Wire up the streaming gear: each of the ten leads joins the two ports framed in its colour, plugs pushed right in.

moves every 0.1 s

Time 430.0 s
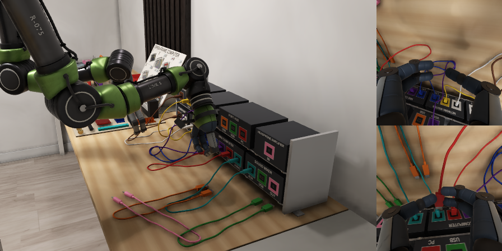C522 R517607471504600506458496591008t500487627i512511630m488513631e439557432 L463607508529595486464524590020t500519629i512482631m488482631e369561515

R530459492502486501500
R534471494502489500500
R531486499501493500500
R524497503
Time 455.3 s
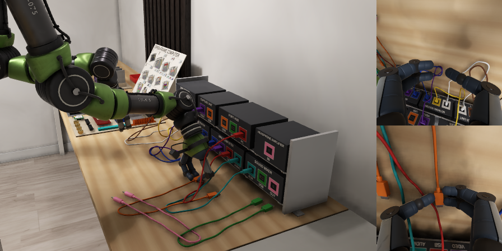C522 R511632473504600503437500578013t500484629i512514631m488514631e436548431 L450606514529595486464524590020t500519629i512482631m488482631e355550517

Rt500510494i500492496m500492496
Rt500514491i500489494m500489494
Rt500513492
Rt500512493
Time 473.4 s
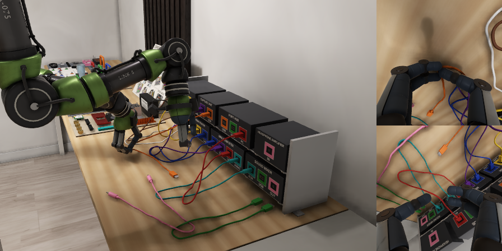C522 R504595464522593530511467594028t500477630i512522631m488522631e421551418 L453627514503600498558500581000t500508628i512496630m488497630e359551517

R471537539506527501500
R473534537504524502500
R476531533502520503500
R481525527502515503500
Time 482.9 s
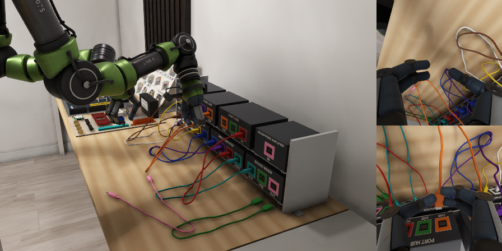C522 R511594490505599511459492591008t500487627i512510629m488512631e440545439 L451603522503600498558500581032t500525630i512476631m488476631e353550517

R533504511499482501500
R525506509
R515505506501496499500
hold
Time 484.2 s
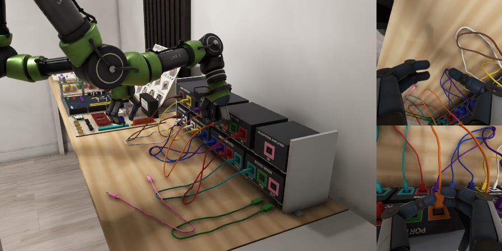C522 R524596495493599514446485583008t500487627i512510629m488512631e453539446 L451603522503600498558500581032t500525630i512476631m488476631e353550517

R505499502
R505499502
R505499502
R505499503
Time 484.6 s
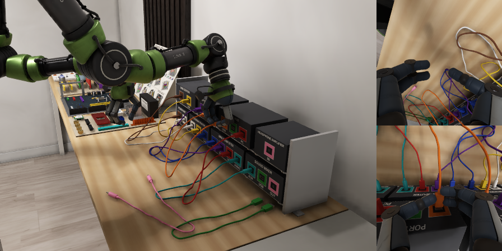C522 R526596496492599514446484583007t500487627i512510629m488513631e455537447 L451603522503600498558500581032t500525630i512476631m488476631e353550517

R506499503
R506499503
hold
hold
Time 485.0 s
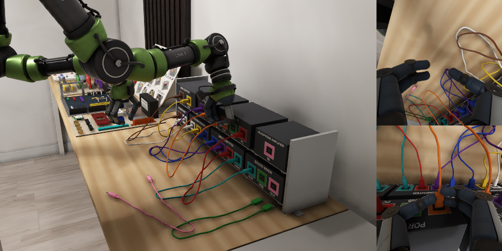C522 R527596497492599514446484583007t500487627i512510629m488513631e456536448 L450603522503600498558500581032t500525630i512476631m488476631e353550517

hold
R503499501
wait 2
R504499502t500516489i500487492m500484490
R505498502t500520484i500483489m500480487
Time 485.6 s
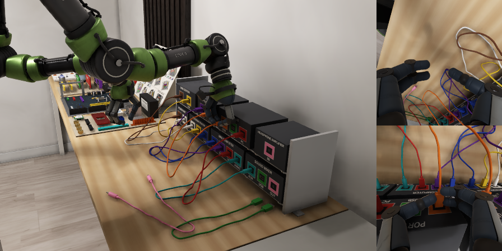C522 R527596497492599514446484583007t500487627i512510629m488513631e456536448 L451603522503600498558500581032t500525630i512476631m488476631e353550517

R507498503t500520484
R509497504
R511497505
R513496506
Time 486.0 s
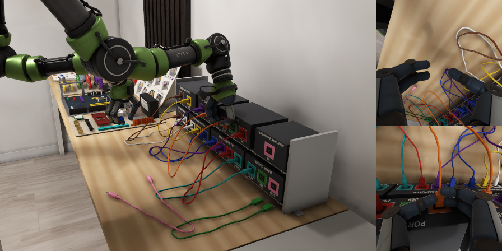C522 R528596497491599513446484583006t500488626i512510629m488513631e457535449 L450603522503600499558500581032t500525630i512476631m488476631e353550517

R515496507
R516495508
R517495508
hold
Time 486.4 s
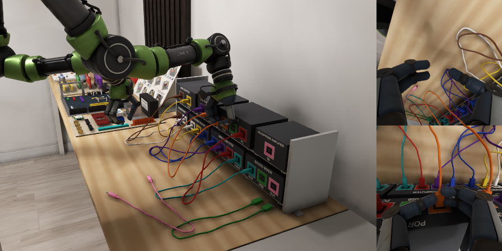C522 R528596497491599513446484583006t500488626i512510629m488513631e458534449 L450602521503600499558499581032t500525630i512476631m488476631e353550517

hold
hold
R506498503
R498501499t500519486
R496502499t500513491i500489493m500486491
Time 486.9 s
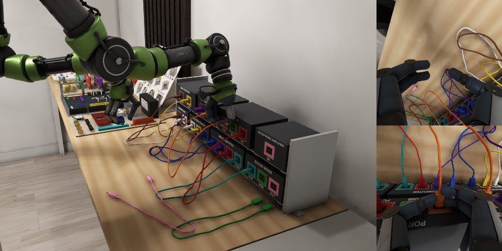C522 R528596497492599514446484582006t500488626i512510629m488513631e457536448 L450603522503600499558499581032t500525630i512476631m488476631e353550517

Rt500501499i500500499m500498497
Rt500492504i500509502m500506500
Rt500491504i500510502m500508500
Rt500491504i500511503m500508501
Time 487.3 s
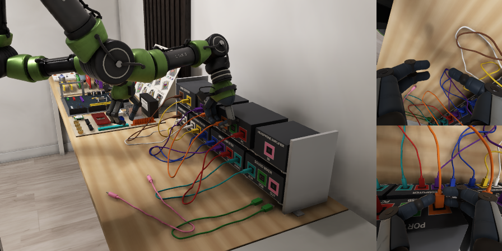C522 R527597497492599514446484583017t500482628i512516630m488517630e456536448 L451603522503600498558500581032t500525630i512476631m488476631e353550517

R499499499i500505501m500504500
Rt500499500i500501500m500501500
R498497498m500499500
R496489497i500499500
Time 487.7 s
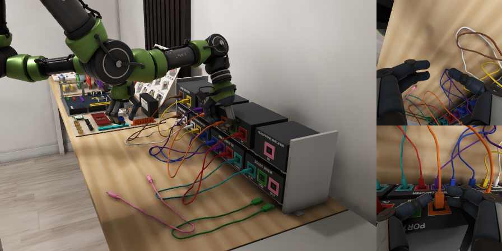C522 R527596497492599514446484583026t500478630i512521631m488521631e456536448 L451603522503600498558500581032t500525630i512476631m488476631e353550517

R495480494t500498500i500502500m500502500
R502478478500498499500
R511482460499497498500
R520490443498495497500
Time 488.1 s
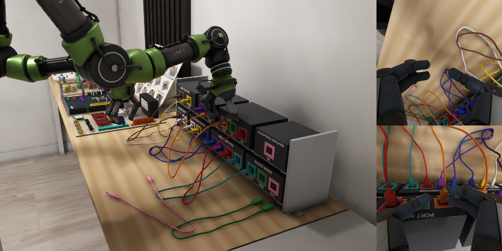C522 R528590491493599513444485582029t500476630i512522631m488522631e454539444 L451603522503600498558500581032t500525630i512476631m488476631e353550517

R524495434498494496500
R526499430497493495500
R526500430497493495500
R526501430497493494500
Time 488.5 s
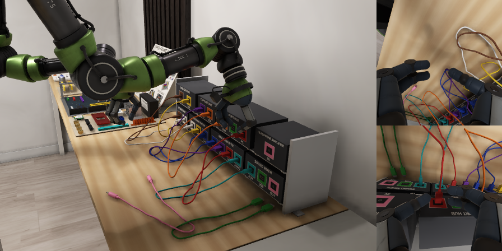C522 R537589468497599511438490577029t500476630i512523631m488523631e452542434 L451603522503600498558500581032t500525630i512476631m488476631e353550517

R526505432497493494500
R523520439497493494500
R519537450497493494500
R512550468498494495500
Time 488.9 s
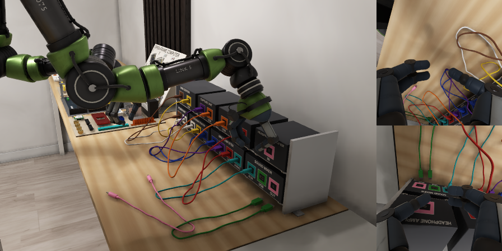C522 R546595446502600508431496572029t500476630i512523631m488523631e451544427 L451603522503600498558500581032t500525630i512476631m488476631e353550517

R506553484498495496500
R501548495499497497500
R499537500499498498500
R499522501500499498500
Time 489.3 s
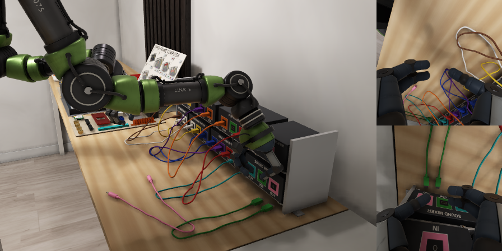C522 R548612442505600506427500569029t500476630i512523631m488523631e450545425 L451603522503600498558500581032t500525630i512476631m488476631e353550517

R499510501
hold
hold
hold
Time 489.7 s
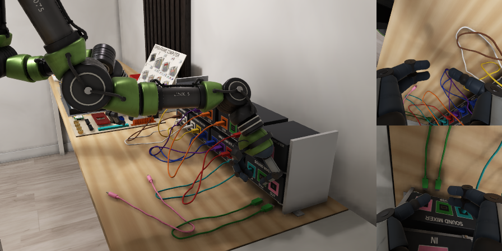C522 R548615442506600506427500568029t500476630i512523631m488523631e450545425 L451603522503600498558500581032t500525630i512476631m488476631e353550517

R500504501
R501511501
R502520501499500501500
R502526501
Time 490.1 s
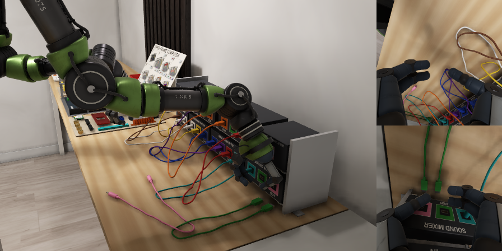C522 R548618442506600506427500568029t500476630i512523631m488523631e451544426 L451603522503600498558500581032t500525630i512476631m488476631e353550517

R502529501499499501500
R501529500
R499526500
R499521499
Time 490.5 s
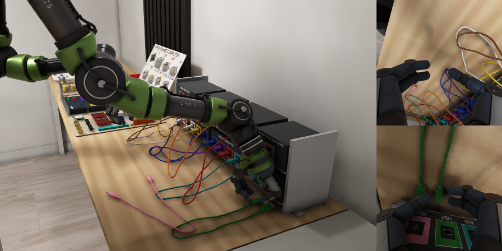C522 R549629443505600505426500568029t500476630i512523631m488523631e456542427 L451603522503600498558500581032t500525630i512476631m488476631e353550517

R499514500
R499509500
hold
Rt500498501
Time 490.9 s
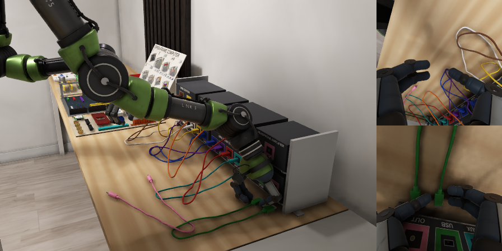C522 R549632443505600505427501568028t500478629i512523630m488523631e458541428 L451603522503600498558500581032t500525630i512476631m488476631e353550517

Rt500497501
Ri500501501
Rt500497502
Rt500497502
Rt500503502i500496501m500495500
Rt500503501
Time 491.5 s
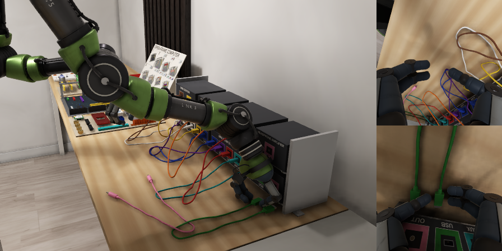C522 R549632443505600505427501568026t500478629i512521630m488521631e458541428 L451603522503600498558500581032t500525630i512476631m488476631e353550517

R499501499t500504501i500495501m500495500
Rt500504501i500495500m500495500
Rt500504501i500495500m500495500
R497502500t500504501i500495500m500495500
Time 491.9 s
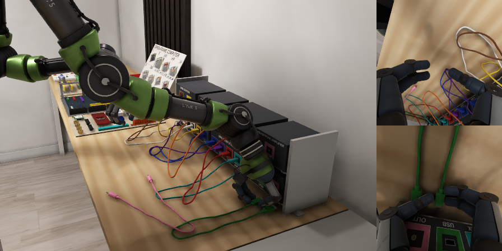C522 R549632442505600505427501568015t500483629i512515631m488515631e458541428 L451603522503600498558500581032t500525630i512476631m488476631e353550517

Rt500504500i500495500m500495500
Rt500504500i500495500m500495500
R497501500t500500501i500499500m500499500
Rt500505498i500497498m500497498
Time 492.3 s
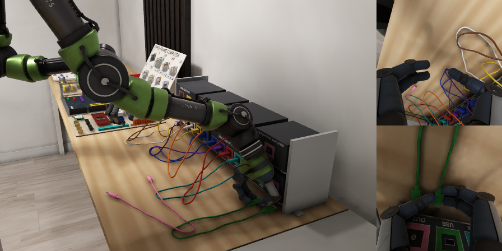C522 R549631443505600505427501568011t500484629i512513631m488512631e458541428 L451603522503600498558500581032t500525630i512476631m488476631e353550517

R497502500t500510493i500493495m500493495
Rt500513491i500491494m500490494
R498501500t500513492i500490495
Rm500490495
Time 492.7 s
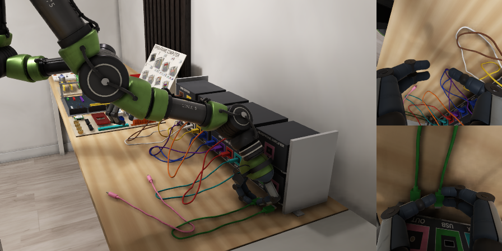C522 R549632443505600505427500568008t500487627i512511629m488512630e458541428 L451603522503600498558500581032t500525630i512476631m488476631e353550517

Rt500511494
hold
hold
R498494500
R496487499
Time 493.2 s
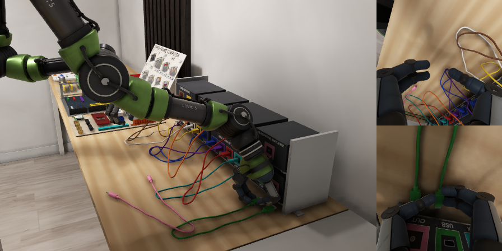C522 R549632443505600505427500568008t500487627i512511630m488512630e458541428 L451603522503600498558500581032t500525630i512476631m488476631e353550517

R488478494500501500500
R477472489
R464467487501502501500
R455462488502502501500
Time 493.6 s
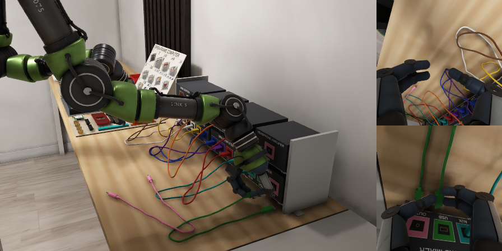C522 R543623440505600505427500569008t500487627i512511630m488512631e447546424 L451603522503600498558500581032t500525630i512476631m488476631e353550517

R451458493503503502500
R450456499503504502500
R452457510503504502500
R454460522503504503500
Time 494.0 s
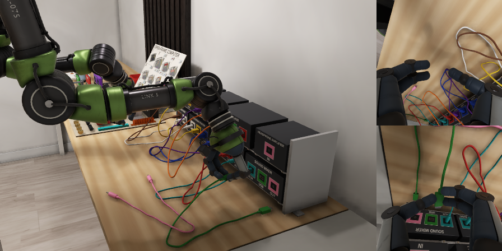C522 R526609439504600508430497572008t500487627i512511630m488512631e430550419 L451603522503600498558500581032t500525630i512476631m488476631e353550517

R460466535503504503500
R465471546503505503500
R470476553503505502500
R474478556503505502500
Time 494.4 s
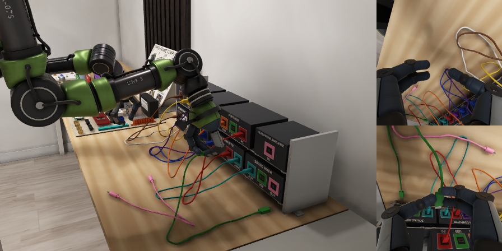C522 R514598453502599512434493575008t500487627i512511630m488512631e425551419 L451603522503600498558500581032t500525630i512476631m488476631e353550517

R483475553504504502500
R494472549504504503500
R515477545504504502500
R532488541503504502500
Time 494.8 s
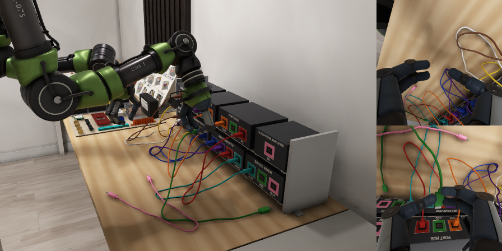C522 R510591468501599515438489578008t500487627i512511630m488512631e431550425 L451603522503600498558500581032t500525630i512476631m488476631e353550517

R538504534
R535516526502502501500
R528520518
R521516512
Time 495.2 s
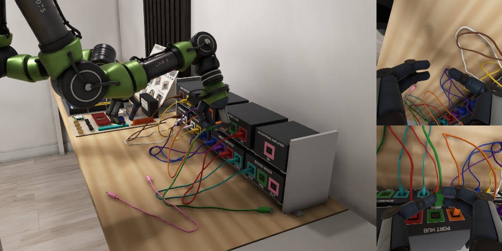C522 R523594481499598517441486579008t500487627i512511630m488512631e444545434 L451603522503600498558500581032t500525630i512476631m488476631e353550517

R513509506
hold
hold
hold
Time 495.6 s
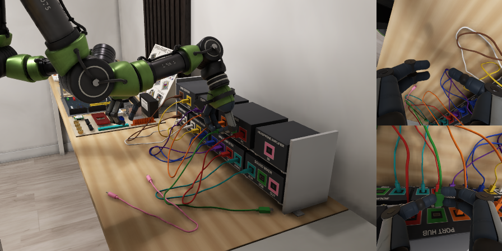C522 R527596482499598518441485579008t500487627i512511630m488512631e446544436 L451603522503600498558500581032t500525630i512476631m488476631e353550517

hold
R502499501501500503500
R505499502503499507500
R509498502503499508500
R509498502503499507500
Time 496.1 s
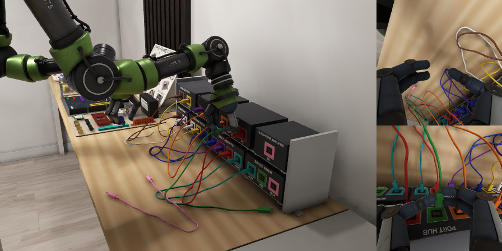C522 R528596483494598520441480579008t500487627i512511630m488512631e450542437 L451603522503600498558500581032t500525630i512476631m488476631e353550517

R508498502
R506499503
R505499503
R505499502
